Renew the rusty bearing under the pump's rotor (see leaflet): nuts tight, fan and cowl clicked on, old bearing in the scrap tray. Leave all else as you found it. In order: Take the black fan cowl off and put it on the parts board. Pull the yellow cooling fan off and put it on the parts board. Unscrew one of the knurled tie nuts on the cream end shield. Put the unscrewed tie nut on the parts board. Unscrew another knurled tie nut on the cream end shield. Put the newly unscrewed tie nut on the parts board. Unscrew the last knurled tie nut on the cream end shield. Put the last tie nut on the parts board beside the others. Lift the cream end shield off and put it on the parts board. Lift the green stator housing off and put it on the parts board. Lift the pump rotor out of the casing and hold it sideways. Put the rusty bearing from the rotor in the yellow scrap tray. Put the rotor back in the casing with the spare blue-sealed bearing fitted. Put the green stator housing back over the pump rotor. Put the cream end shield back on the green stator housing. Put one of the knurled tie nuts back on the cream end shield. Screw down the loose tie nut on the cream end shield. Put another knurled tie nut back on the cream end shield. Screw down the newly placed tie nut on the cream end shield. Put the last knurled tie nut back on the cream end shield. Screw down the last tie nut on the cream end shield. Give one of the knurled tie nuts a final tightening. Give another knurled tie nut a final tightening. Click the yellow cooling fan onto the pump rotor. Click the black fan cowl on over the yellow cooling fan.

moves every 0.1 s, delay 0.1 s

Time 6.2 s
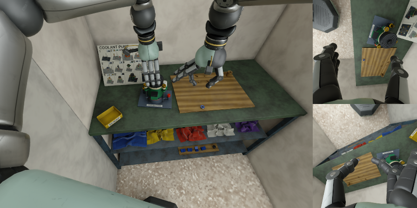C550 R542586350501600500403501524032t500474645i523603629m500524646r477603629e581498286 L492594378507599510489490599126t500576645i523426647m500426647r477426647e426522329 E514550

L486501483492500506500e512485496
L493499490495500504500e510491498
hold
hold
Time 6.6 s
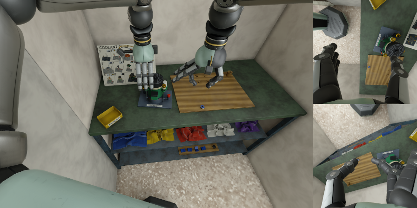C550 R542586350501600500403501524032t500474645i523603629m500524646r477603629e581498286 L486595373500600500490500599126t500576645i523426647m500426647r477426647e428515327 E514550

hold
hold
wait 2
R501498496 L501499497
hold
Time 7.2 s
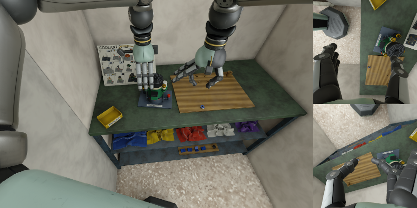C550 R542586350501600500403501524032t500474645i523603629m500524646r477603629e581498286 L486595373500600500490500599126t500576645i523426647m500426647r477426647e429515327 E514550

L500499497
hold
hold
B501499501
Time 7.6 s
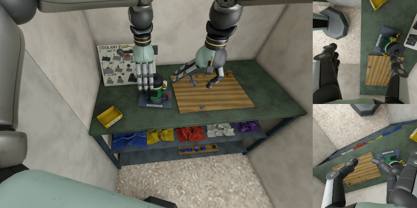C550 R542585349501600500403501524032t500474645i523603629m500524646r477603629e582498286 L486595372500600500490500599126t500576645i523426647m500426647r477426647e428515327 E514550

B504496506
B511490515
B519484525
B526477534
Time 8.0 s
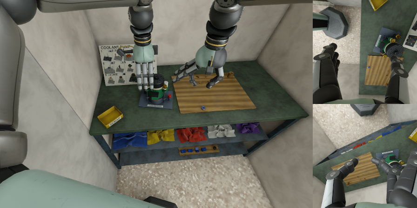C550 R542585349501600500403501524032t500474645i523603629m500524646r477603629e583498287 L486595372500600500490500599126t500576645i523426647m500426647r477426647e430515328 E514550

B533472543
B539467550
B544464556
B548461562
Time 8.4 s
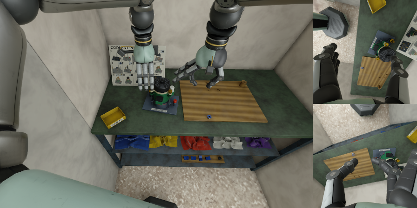C550 R542586350501600500403501524032t500474645i523603629m500524646r477603629e582498287 L487595373500600500490500599126t500576645i523426647m500426647r477426647e429515328 E514550

B549460564
B551459567
B551459566
B551459565
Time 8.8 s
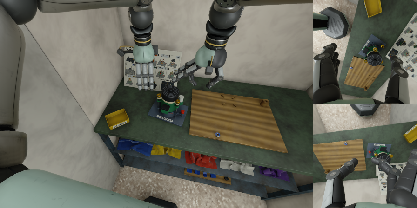C550 R542586349501600500403501524032t500474645i523603629m500524646r477603629e581498286 L486595372500600500490500599126t500576645i523426647m500426647r477426647e428515327 E514550

B549460563
B545463559
B540467552
R497498497 B535471546
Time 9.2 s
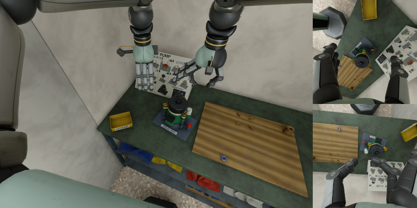C550 R542586349501600500403501524032t500474645i523603629m500524646r477603629e581498286 L486595372500600500490500599126t500576645i523426647m500426647r477426647e428515327 E514550

B529476538
B522481529
B514488519
B506494510
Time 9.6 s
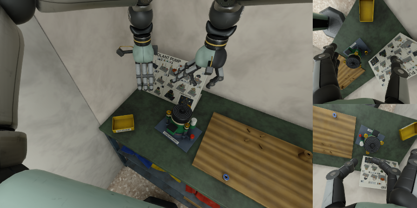C550 R541586349501600500403501524032t500474645i523603629m500524646r477603629e581498285 L486595372500600500490500599126t500576645i523426647m500426647r477426647e427514326 E514550

hold
hold
hold
hold
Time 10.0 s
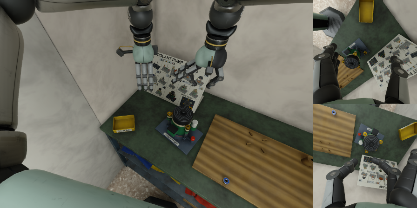C550 R542585349501600500403501524032t500474645i523603629m500524646r477603629e582498286 L486595372500600500490500599126t500576645i523426647m500426647r477426647e428514327 E514550

hold
hold
hold
L500498497
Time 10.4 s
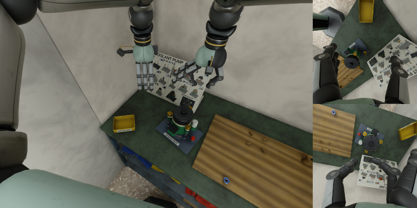C550 R542586349501600500403501524032t500474645i523603629m500524646r477603629e582498286 L486595372500600500490500599126t500576645i523426647m500426647r477426647e429515327 E514550

hold
hold
E489496
E467489
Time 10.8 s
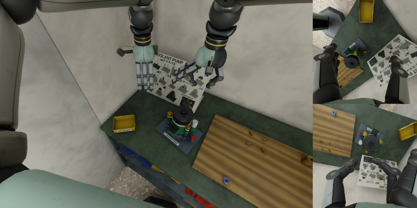C550 R542585349501600500403501524032t500474645i523603629m500524646r477603629e582498286 L486595372500600500490500599126t500576645i523426647m500426647r477426647e429515327 E514550

E446482
E440481
E455486
hold
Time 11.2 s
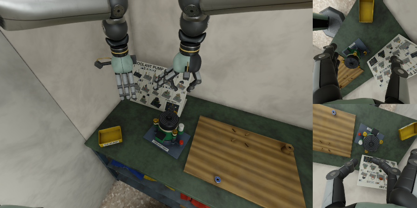C546 R520587354501600500400501506032t500474645i523603629m500524646r477603629e571499299 L461596367500600500472500596126t500576645i523426647m500426647r477426647e413516312 E504547

hold
hold
hold
hold
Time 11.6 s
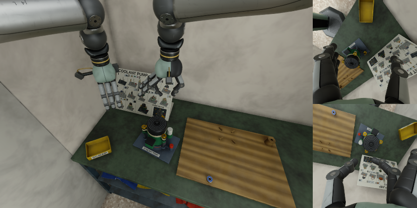C545 R510587355501600500400501498032t500474645i523603629m500524646r477603629e565499304 L450596363500600500464500593126t500576645i523426647m500426647r477426647e406516304 E499545

hold
L493500498500498500500e499497498
L484500498500495500500e496493494
L475499498500491500500e492491491
L469499498500488500500e490490489
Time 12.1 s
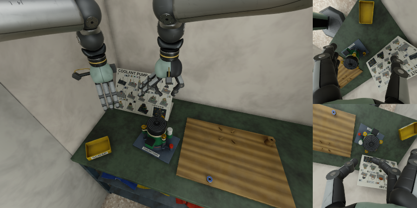C545 R509587355501600500400501498032t500474645i523603629m500524646r477603629e565499304 L447597363500600500461500592126t500576645i523426647m500426647r477426647e405514302 E499545

L473500498500490500500e492491490
L482500498500494500500e496496495
L492499499500497500500e499499499
hold
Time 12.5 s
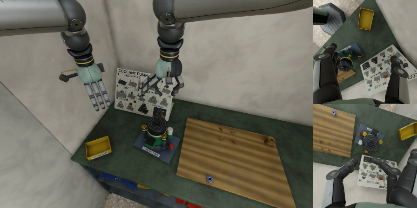C545 R510587355501600500400501498032t500474645i523603629m500524646r477603629e565499305 L436597362500600500449500586126t500576645i523426647m500426647r477426647e401511298 E499545

L501499499
hold
R501500498 L501499498
R499506499
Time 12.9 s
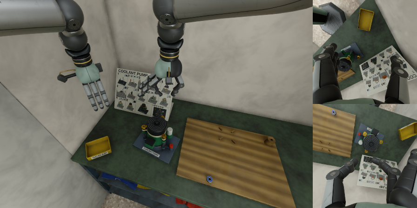C545 R509587355501600500400501498032t500474645i523603629m500524646r477603629e565499305 L435597362500600500448500585126t500576645i523426647m500426647r477426647e400511297 E499545

R497514500
R495525500
R493534501
R491541501500499501500
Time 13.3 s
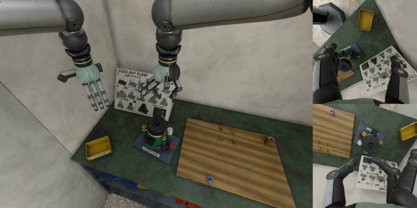C545 R508593356501600500400501498032t500474645i523603629m500524646r477603629e564503307 L435597362500600500448500585126t500576645i523426647m500426647r477426647e400511298 E499545

R490542502
R491543502500499501500e487525514
R491543501
R491538501501499500500
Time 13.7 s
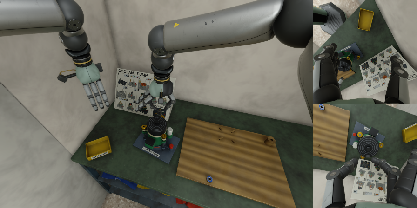C545 R504612357500600499400500496032t500474645i523603629m500524646r477603629e560513313 L435597362500600500448500585126t500576645i523426647m500426647r477426647e400511297 E499545

R493532501501499500500
R495524500
R497515500
R499507499
